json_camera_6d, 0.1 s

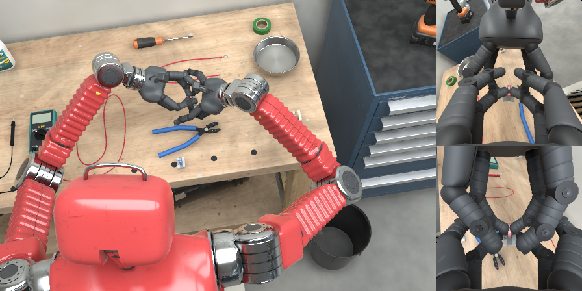R -84 -129 1406, -68 -1 73, 17 -98 14, 123, tips 18 -72 147, 18 68 147, -18 18 146, -18 -17 146. L -74 -133 1373, 83 22 51, -17 97 -14, 12, tips 18 14 146, 18 -14 146, -18 -8 143, -18 8 143. Camera 2243, -5 -47 -88
{"right": {"position": [-0.084, -0.129, 1.406], "rotation": [-0.712, -0.216, -0.668, 0.166, -0.976, 0.138], "gripper": 0.123, "thumb": [0.018, -0.072, 0.147], "index": [0.018, 0.068, 0.147], "middle": [-0.018, 0.018, 0.146], "ring": [-0.018, -0.017, 0.146]}, "left": {"position": [-0.074, -0.133, 1.373], "rotation": [0.528, -0.035, -0.849, -0.169, 0.975, -0.145], "gripper": 0.012, "thumb": [0.018, 0.014, 0.146], "index": [0.018, -0.014, 0.146], "middle": [-0.018, -0.008, 0.143], "ring": [-0.018, 0.008, 0.143]}}

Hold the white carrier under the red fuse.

{"right": {"position": [-0.083, -0.129, 1.406], "rotation": [-0.710, -0.218, -0.669, 0.166, -0.976, 0.141], "gripper": 0.123, "thumb": [0.018, -0.072, 0.147], "index": [0.018, 0.067, 0.147], "middle": [-0.018, 0.000, 0.140], "ring": [-0.018, 0.000, 0.139]}, "left": {"position": [-0.071, -0.131, 1.375], "rotation": [0.528, -0.035, -0.849, -0.168, 0.975, -0.145], "gripper": 0.013, "thumb": [0.018, 0.014, 0.146], "index": [0.018, -0.015, 0.146], "middle": [-0.018, 0.009, 0.134], "ring": [-0.018, -0.010, 0.134]}}
